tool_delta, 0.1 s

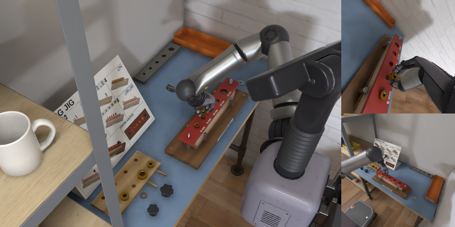R 119 982 898, 0 100 0, 77 0 64, 17, tips 13 25 104, 20 54 105, 6 55 105, -8 35 48. Base. Camera 1113, 0 74 67, 100 0 0

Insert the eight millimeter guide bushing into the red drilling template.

R501507509499500504485t501506498i499497499m500497499r500500500
